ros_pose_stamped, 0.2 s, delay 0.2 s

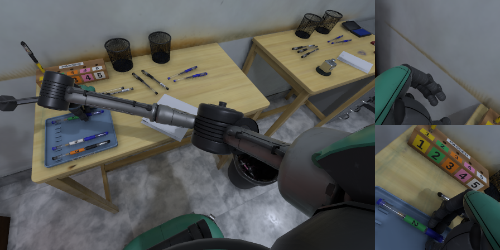R 577 105 770, 0 3 -100, 100 -6 0, 16, tips 15 31 125, 24 62 126, 7 61 125, -10 41 66, -22 39 60. L 606 310 923, 66 -39 -64, -50 -86 1, 24, tips 15 -27 124, 23 -66 125, 7 -66 125, -10 -40 66, -22 -39 59. Base. Head -24 46. Camera 152 -32 1227, 49 -28 -83, -40 -91 8
right_pose: {position: {x: 0.5768, y: 0.1046, z: 0.7701}, orientation: {x: -0.727, y: -0.687, z: -0.010, w: 0.009}}
right_gripper: {position: 0.0157}
right_thumb: {thumb_x: 0.0147, thumb_y: 0.0311, thumb_z: 0.1246}
right_index: {index_x: 0.0242, index_y: 0.0622, index_z: 0.1259}
right_middle: {middle_x: 0.0066, middle_y: 0.0615, middle_z: 0.1254}
right_ring: {ring_x: -0.0102, ring_y: 0.0406, ring_z: 0.0657}
right_little: {little_x: -0.0216, little_y: 0.0388, little_z: 0.0595}
left_pose: {position: {x: 0.6060, y: 0.3098, z: 0.9233}, orientation: {x: 0.875, y: -0.233, z: 0.409, w: 0.115}}
left_gripper: {position: 0.0240}
left_thumb: {thumb_x: 0.0150, thumb_y: -0.0272, thumb_z: 0.1245}
left_index: {index_x: 0.0234, index_y: -0.0661, index_z: 0.1254}
left_middle: {middle_x: 0.0066, middle_y: -0.0663, middle_z: 0.1253}
left_ring: {ring_x: -0.0099, ring_y: -0.0403, ring_z: 0.0661}
left_little: {little_x: -0.0216, little_y: -0.0393, little_z: 0.0595}
base: {forward: 0.0000, left: 0.0000, turn_left: 0.000}
head: {pan: -0.418, tilt: 0.805}

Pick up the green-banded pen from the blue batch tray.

right_pose: {position: {x: 0.5755, y: 0.1057, z: 0.7664}, orientation: {x: -0.730, y: -0.683, z: -0.009, w: 0.009}}
right_gripper: {position: 0.0160}
right_thumb: {thumb_x: 0.0152, thumb_y: 0.0315, thumb_z: 0.1245}
right_index: {index_x: 0.0232, index_y: 0.0623, index_z: 0.1249}
right_middle: {middle_x: 0.0066, middle_y: 0.0631, middle_z: 0.1252}
right_ring: {ring_x: -0.0102, ring_y: 0.0406, ring_z: 0.0658}
right_little: {little_x: -0.0214, little_y: 0.0387, little_z: 0.0595}
left_pose: {position: {x: 0.6060, y: 0.3099, z: 0.9236}, orientation: {x: 0.875, y: -0.233, z: 0.409, w: 0.115}}
left_gripper: {position: 0.0241}
left_thumb: {thumb_x: 0.0152, thumb_y: -0.0271, thumb_z: 0.1245}
left_index: {index_x: 0.0233, index_y: -0.0661, index_z: 0.1254}
left_middle: {middle_x: 0.0066, middle_y: -0.0663, middle_z: 0.1252}
left_ring: {ring_x: -0.0099, ring_y: -0.0402, ring_z: 0.0654}
left_little: {little_x: -0.0206, little_y: -0.0395, little_z: 0.0594}
head: {pan: -0.417, tilt: 0.803}
